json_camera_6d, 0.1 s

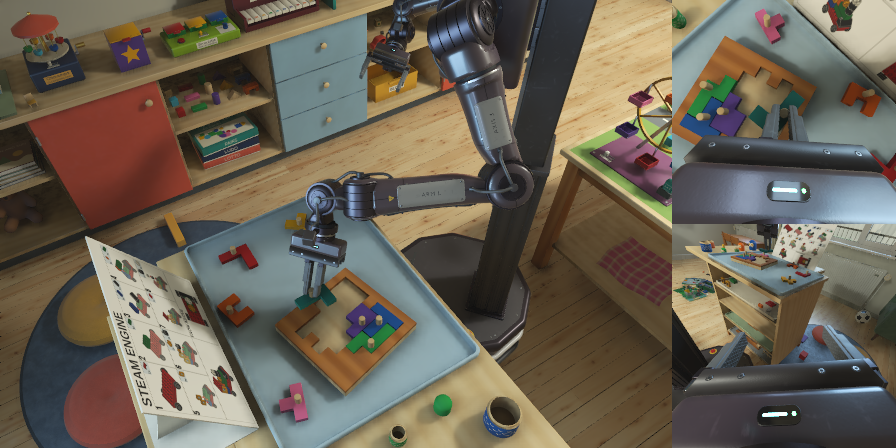R 137 -444 1626, -37 86 -36, -93 -37 8, 110. L -52 141 1131, -15 94 29, -93 -23 28, 12. Base. Camera 1036, -5 -67 -74
{"right": {"position": [0.137, -0.444, 1.626], "rotation": [0.063, -0.359, -0.931, -0.926, -0.368, 0.079], "gripper": 0.110}, "left": {"position": [-0.052, 0.141, 1.131], "rotation": [-0.329, 0.233, -0.915, -0.932, -0.235, 0.275], "gripper": 0.012}, "base": [0.000, 0.000, 0.000]}

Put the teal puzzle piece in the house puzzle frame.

{"right": {"position": [0.138, -0.444, 1.626], "rotation": [0.064, -0.358, -0.931, -0.926, -0.369, 0.078], "gripper": 0.110}, "left": {"position": [-0.027, 0.121, 1.151], "rotation": [-0.231, 0.256, -0.939, -0.970, -0.138, 0.201], "gripper": 0.000}, "base": [0.000, 0.000, 0.000]}
